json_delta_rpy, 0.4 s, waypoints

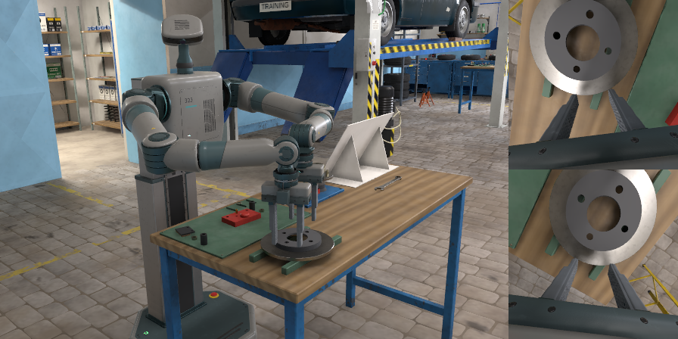R 729 -240 71, 0 0 -100, 91 41 0, 60. L 646 -54 70, 1 0 -100, -91 -41 -1, 60. Base. Camera 1501 -1213 621, -65 71 -27, 74 67 -3

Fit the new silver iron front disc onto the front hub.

{"right": {"position": {"x": 2.4, "y": 1.3, "z": -1.9}}, "left": {"position": {"x": 2.8, "y": 1.4, "z": -2.1}, "rotation": {"roll": 0.0, "pitch": 0.1, "yaw": 0.1}}, "base": {"forward": 0.1, "left": -0.1, "turn_left": 0.0}}
